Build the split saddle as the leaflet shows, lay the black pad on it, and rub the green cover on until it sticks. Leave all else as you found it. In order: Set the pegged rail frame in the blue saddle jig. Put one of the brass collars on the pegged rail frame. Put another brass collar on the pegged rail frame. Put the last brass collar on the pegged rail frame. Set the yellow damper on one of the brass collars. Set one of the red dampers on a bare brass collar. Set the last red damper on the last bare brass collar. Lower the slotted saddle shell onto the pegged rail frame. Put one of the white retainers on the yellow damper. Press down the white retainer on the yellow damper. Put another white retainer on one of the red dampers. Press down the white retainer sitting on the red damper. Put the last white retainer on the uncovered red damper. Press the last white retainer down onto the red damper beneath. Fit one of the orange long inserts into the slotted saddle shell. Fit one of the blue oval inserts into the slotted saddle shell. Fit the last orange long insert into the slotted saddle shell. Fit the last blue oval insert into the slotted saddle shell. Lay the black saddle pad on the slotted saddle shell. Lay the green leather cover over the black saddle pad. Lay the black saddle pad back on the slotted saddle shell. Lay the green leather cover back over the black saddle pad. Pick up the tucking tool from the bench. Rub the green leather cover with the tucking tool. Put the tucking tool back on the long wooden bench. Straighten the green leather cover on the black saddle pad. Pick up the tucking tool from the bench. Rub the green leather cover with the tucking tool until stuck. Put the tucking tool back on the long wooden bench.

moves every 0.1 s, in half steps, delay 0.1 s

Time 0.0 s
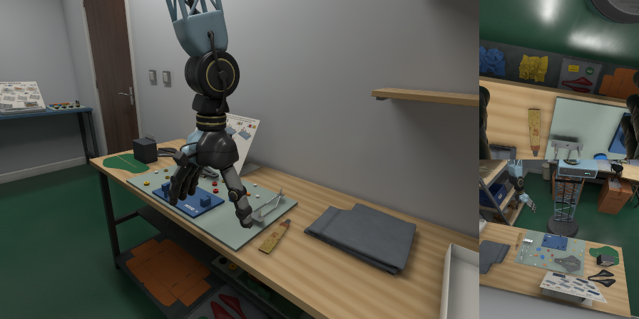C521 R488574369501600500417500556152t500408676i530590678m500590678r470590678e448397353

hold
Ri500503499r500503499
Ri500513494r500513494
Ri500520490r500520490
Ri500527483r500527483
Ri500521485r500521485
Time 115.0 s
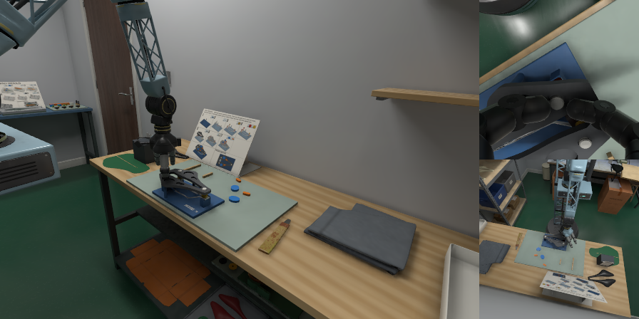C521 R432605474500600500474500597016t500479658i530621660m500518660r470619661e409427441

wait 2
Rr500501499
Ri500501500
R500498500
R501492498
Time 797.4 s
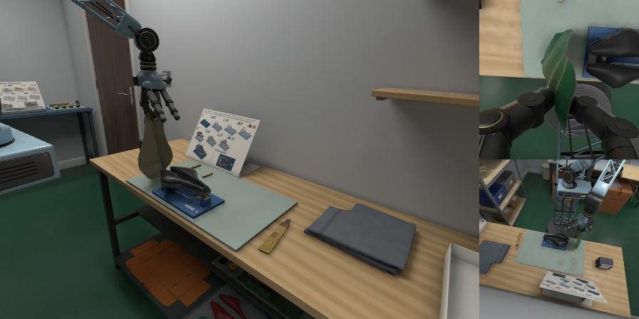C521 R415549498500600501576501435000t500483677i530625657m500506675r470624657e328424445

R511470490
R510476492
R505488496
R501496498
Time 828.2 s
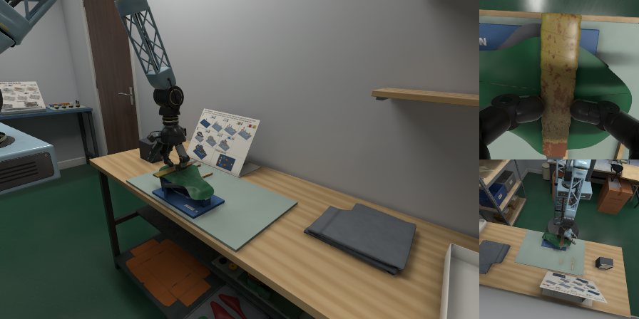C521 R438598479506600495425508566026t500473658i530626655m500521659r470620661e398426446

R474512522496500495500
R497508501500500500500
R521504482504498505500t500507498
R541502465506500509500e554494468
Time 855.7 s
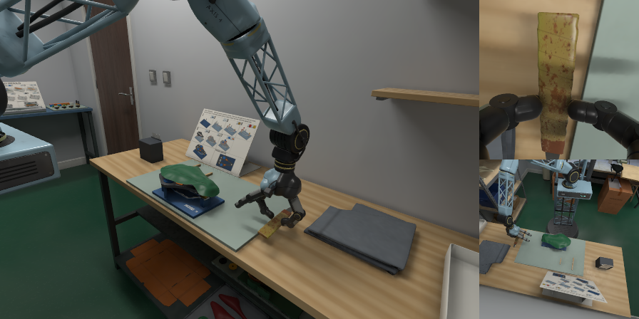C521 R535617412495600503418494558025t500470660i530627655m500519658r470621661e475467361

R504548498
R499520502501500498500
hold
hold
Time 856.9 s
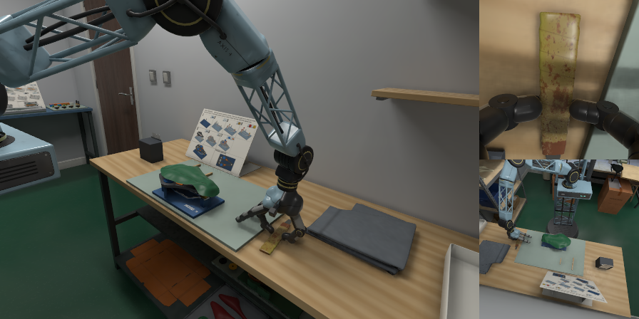C521 R536626411494600504417492555028t500470659i530627655m500521659r470621660e477472361

Rt500493500i500499501m500509501r500502499
Rt500496499r500503498
Rt500500499i500498502
Rt500503499r500502498
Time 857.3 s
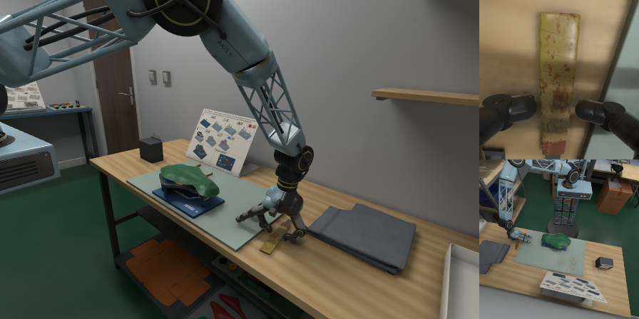C521 R536626411493600504417492555041t500464658i530626655m500529660r470623659e477472361

hold
hold
hold
R500496500
R500488500
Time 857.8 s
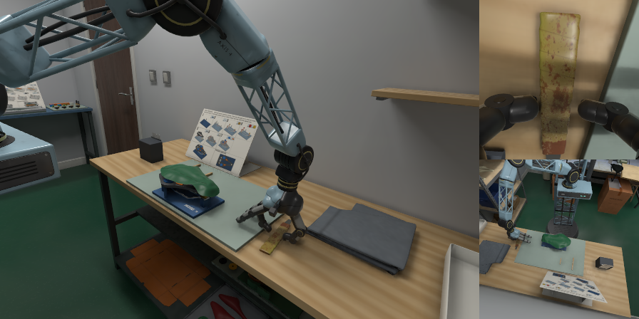C521 R536626411493600504417492555039t500467658i530625657m500530660r470624657e477472361

R500476500
R498462499
R497450501
R499438502
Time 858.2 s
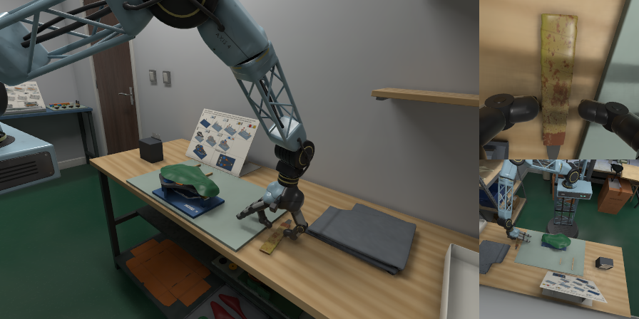C521 R536619411494600504417493555039t500467658i530625657m500530660r470624657e475467360

R493436503502502501500
R479442503502508504500
R464456505505516508500
R453472510509522513500
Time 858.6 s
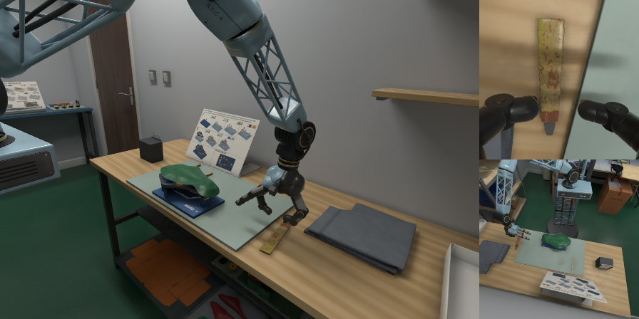C521 R533607412493600506419491558039t500467658i530625657m500530660r470624657e470457358

R447482509510526514500
R444488507510530514500
R444488510513530513500e486488458
R444490510514528511500e485490453
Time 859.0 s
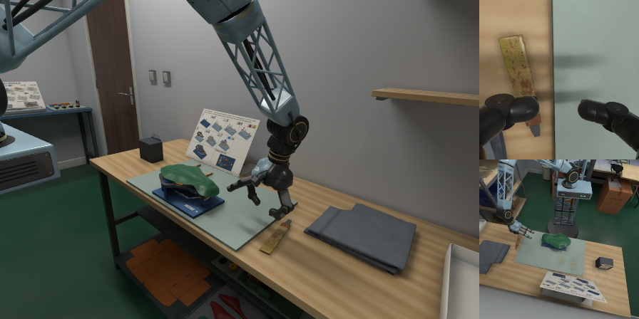C521 R521603414486598515434480572039t500467658i530625657m500530660r470624657e466453351

R444492507514528511500
R442492509514530511500
R442492509515530510500
R442492509516528508500
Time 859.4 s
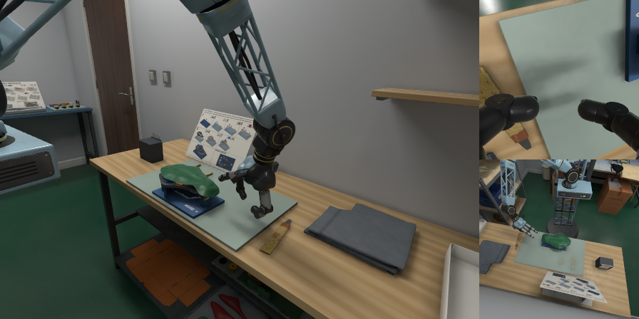C521 R509601417484595528453468582039t500467658i530625657m500530660r470624657e462450343

R442492509516528508500
R442494509516528508500
R442494509517528506500
R441494507517528504500
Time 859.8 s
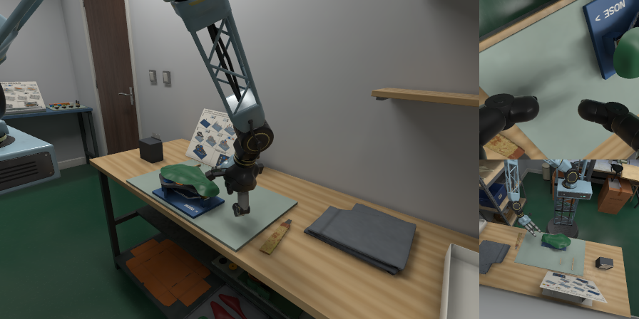C521 R497599419487590542473456586039t500467658i530625657m500530660r470624657e458448333

R440496509517528504500
R441498510517528504500
R441498507518530502500
R440498509519530500500
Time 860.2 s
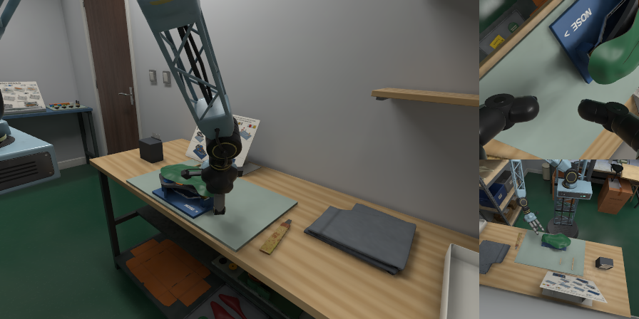C521 R484598421495584554493446584039t500467658i530625657m500530660r470624657e453449321

R441504510516526501500
R447510509514520500500
R461510509510512499500
R480506502504506500500
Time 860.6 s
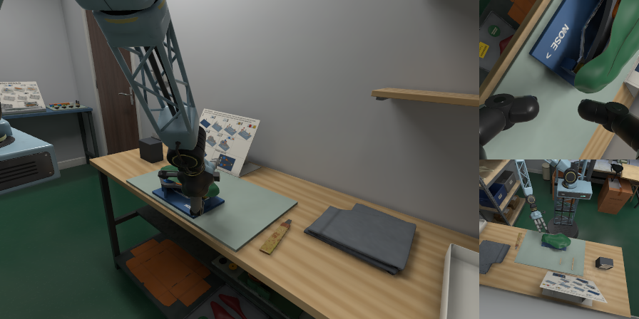C521 R472599424506578562507437578039t500467658i530625657m500530660r470624657e452456309

R494502501
hold
hold
Rt500512504m500495503
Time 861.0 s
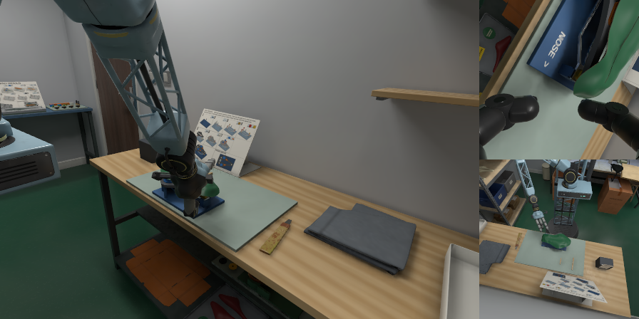C521 R471600424506577563508437577039t500467658i530625657m500530660r470624657e452457309

Rt500509507m500502504
Rt500510506m500504504
Rt500513503m500507504
Rt500515501m500506504
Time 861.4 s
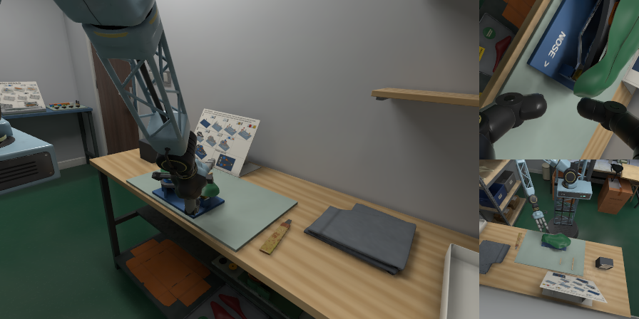C521 R471600424506577563508437577031t500477664i530625657m500532664r470624657e452457309

Rt500516499m500505503
Rt500512499m500505503
Rm500505503
Rt500503500m500504503
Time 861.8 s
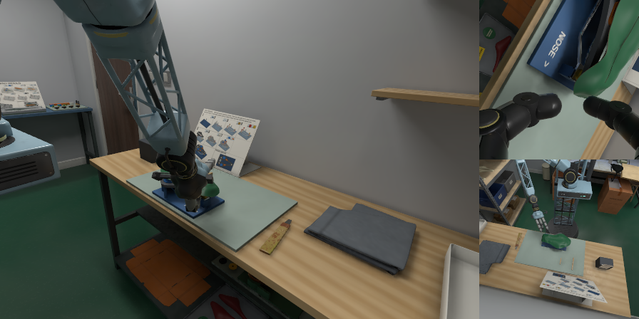C521 R471600424506577563508437577022t500493664i530625657m500538668r470624657e452457309

Rt500501501m500504503
Rm500505503
Rt500500501m500505503
Rm500504502
Rt500489508m500508504
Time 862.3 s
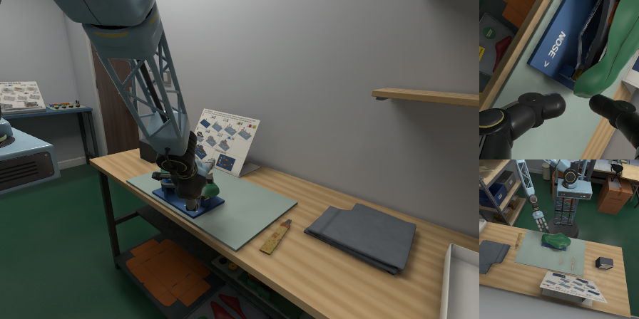C521 R471600424506577563508437577028t500495666i530625657m500546673r470624657e452457309

Rt500465515m500521506
Rt500438514m500531505
Rt500429503m500529502
Rt500446496m500524498
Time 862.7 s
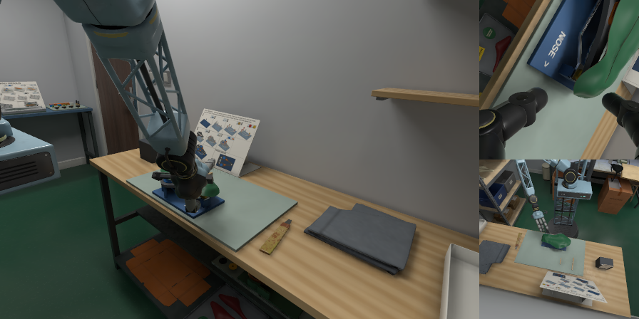C521 R471600424506577563508437577097t500452683i530625657m500573680r470624657e452457309

Rm500513498
Rt500484495
Rt500490497
Rt500498498m500500499
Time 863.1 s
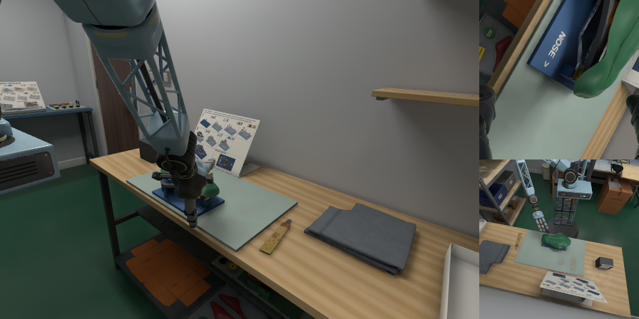C521 R471600424506577563508437577152t500411677i530625657m500590678r470624657e452457309

Rt500500498m500492502
Rt500519507m500491503
Rt500526508m500490502
Rt500526507m500493501
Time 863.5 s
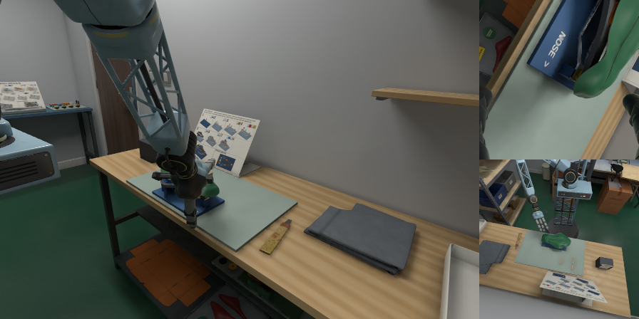C521 R471600424506577563508437577144t500416679i530625657m500583680r470624657e452457309

Rt500527506m500494501
Rt500527503m500494500
Rt500524502m500494500
Rt500517500m500494500
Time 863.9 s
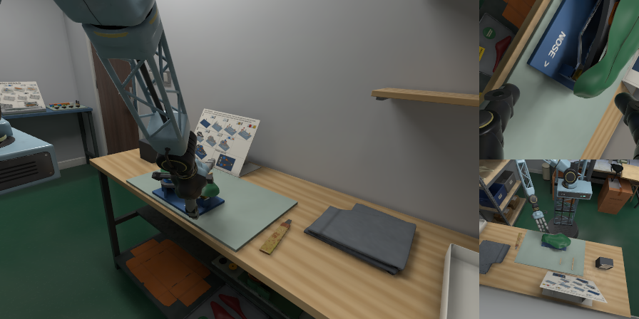C521 R471600424506577563508437577102t500448686i530625657m500574681r470624657e452457309

Rt500513499m500494500
Rt500510498m500494500
Rt500510498m500494500
Rt500510497m500495500
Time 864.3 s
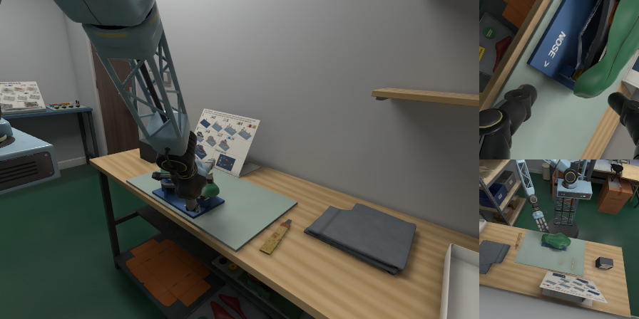C521 R471600424506577563508437577080t500464686i530625657m500567681r470624657e452457309

Rt500511496m500495499
R500498507498498499500t500510496m500495499
R501498517496496500500t500510495m500496499
R503498528493494500500t500510495m500495499
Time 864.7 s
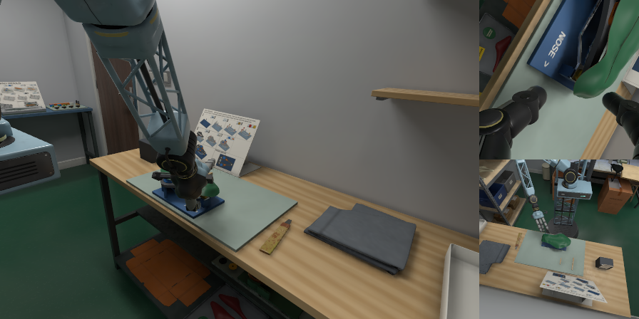C521 R471600425506578563507437577061t500476681i530625657m500560680r470624657e453455312

R505500534492494502500t500508495m500495498
R503502540487492501500
R504506543486490500500
R504512543486488500500
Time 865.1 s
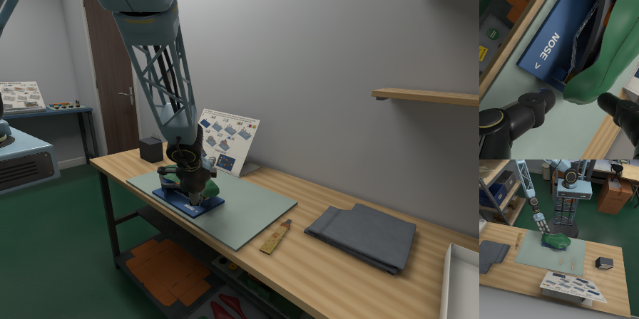C521 R472600432502582557503443582046t500485676i530625657m500555678r470624657e457448330

R503514537487490499500
R501510532491494499500
R501504529
R502500520
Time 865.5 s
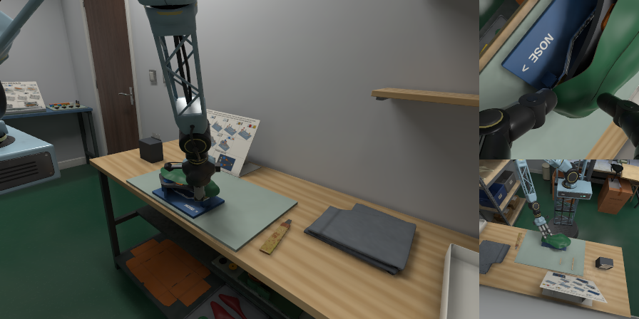C521 R473603440499586551498449586046t500485676i530625657m500555678r470624657e460445345

R499498516
hold
R500500507
hold
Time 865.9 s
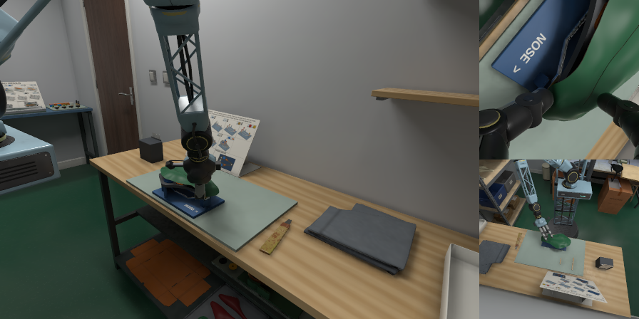C521 R473602442499586550499450586050t500481677i530625657m500555678r470624657e460445348

hold
hold
hold
hold
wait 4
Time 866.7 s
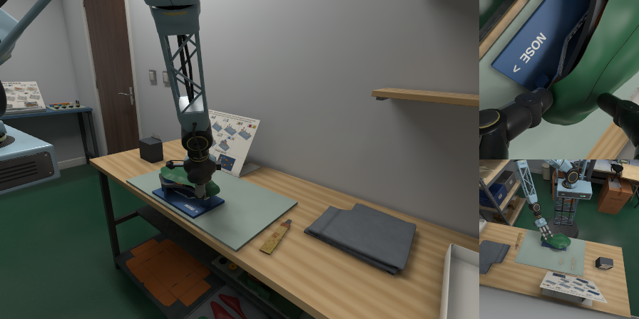C521 R473603442499586550499450586051t500480677i530625657m500555678r470624657e460445348

R499500497
R499500490
R500502481
R502504475
R500508474
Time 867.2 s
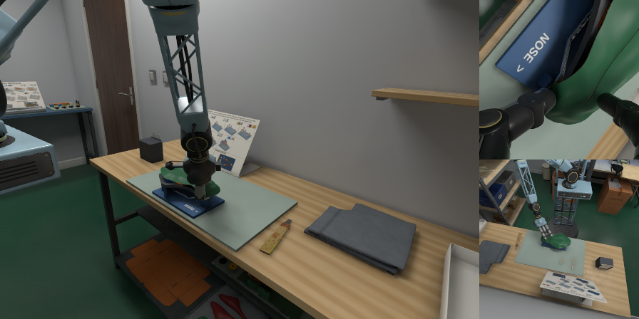C521 R473603439499586550498450586047t500484676i530625657m500555678r470624657e459445344

R501512477
R501514484
R501514491
R500508496
